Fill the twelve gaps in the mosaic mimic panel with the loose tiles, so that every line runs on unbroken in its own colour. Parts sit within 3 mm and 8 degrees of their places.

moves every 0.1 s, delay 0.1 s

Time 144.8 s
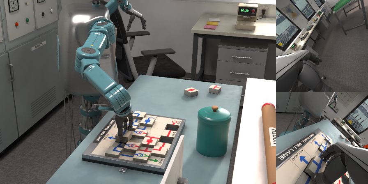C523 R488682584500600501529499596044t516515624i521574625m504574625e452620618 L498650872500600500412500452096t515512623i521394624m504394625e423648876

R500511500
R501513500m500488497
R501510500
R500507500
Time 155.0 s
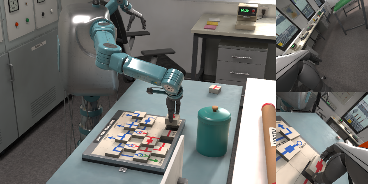C523 R536676610500600500529500596044t515517624i521576625m504577625e472615618 L498650872500600500412500452096t515512623i521394624m504394625e423648877

hold
R501506500
R501512499
R501514499
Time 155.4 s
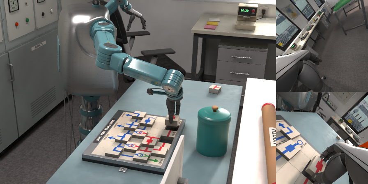C523 R537678610500600500529500596044t515517624i521576625m504577625e473615618 L498650872500600500412500452096t515512623i521394624m504394625e423648877

R501513499
R500512500
R500510500
R500512500
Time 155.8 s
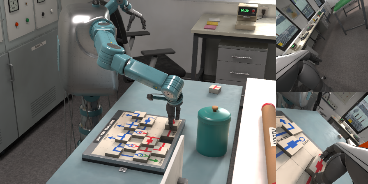C523 R536682610500600500529500596044t516517624i521576625m504576625e475616618 L498650872500600500412500452096t515512623i521394624m504394625e423648877

R501512500
R501509500
hold
hold
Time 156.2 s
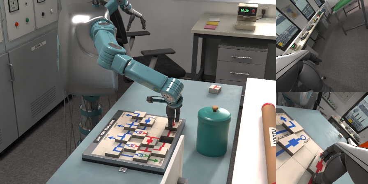C523 R537684610500600500529500596044t515517624i521575625m504576625e475616619 L497650872500600500412500452096t515512623i521394624m504394625e423648877

hold
R501503500t501518497i499488498m500494499
R501501500t499500500i500499500m500499500
R501501500t500499500i500501500m500501500
R500499500t500499500i500502500m500502500
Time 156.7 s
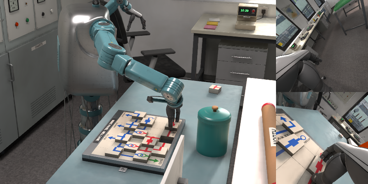C523 R537684610500600500529500596047t515514625i521577625m504577626e475616619 L498650872500600500412500452096t515512623i521394624m504394625e423648877

R499490501t500499500i500502500m500502500
R499481502t500498500i500503500m500503500
R499484501t500497500i500503500m500503500
Ri500502500m500501500
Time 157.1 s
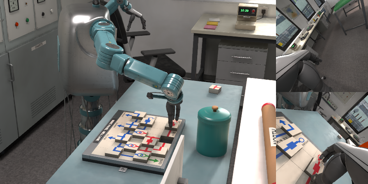C523 R536679610500600500529500596052t515513625i521580625m504580625e473615618 L498650872500600500412500452096t515512623i521394624m504394625e423648877

Rt500499500
Rt500501500
Rt500502500
hold
hold
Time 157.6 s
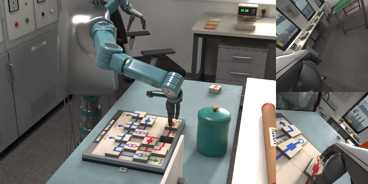C523 R536679610500600500529500596052t516513625i521580625m504580625e473615618 L498650872500600500412500452096t515512623i521394624m504394625e423648877

R500500501
hold
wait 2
R500502500t500505500i500494500m500494500
R500503500t500511500i500489500m500488500
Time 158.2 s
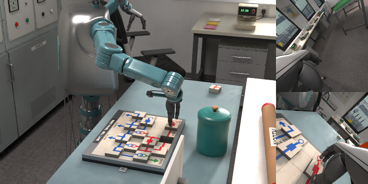C523 R536679610500600500529500596051t516514625i521579625m504579625e473615618 L498650872500600500412500452096t515512623i521394624m504394625e423648877

R500503500t500512500i500488500m500488500
R500503500t500511500i500495500m500494500
R500503500t500504500i500495500m500496500
R500503500t499504500
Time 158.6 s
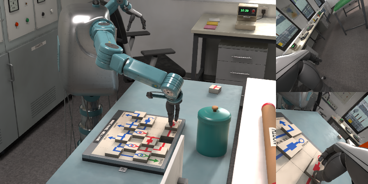C523 R536680610500600500529500596028t516526625i521569625m504568626e473615618 L498650872500600500412500452096t515512623i521394624m504394625e423648877

R500506500t500506498i500494499m500496499
R500509500t500502500i500498500m500499500
R500512500t500501500
R500515500
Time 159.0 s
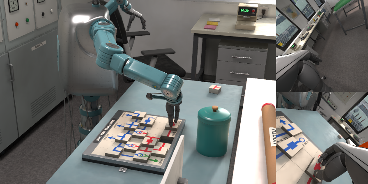C523 R536681610501600499529500596023t515527624i521564625m504565625e474615618 L497650872500600500412500452096t515512623i521394624m504394625e423648877

R500516499i500502500
R499516499501500501500t500502500i500503501
hold
Rt500503500
Ri499504501m500501500
R500511499t500496500i499512501m500509500
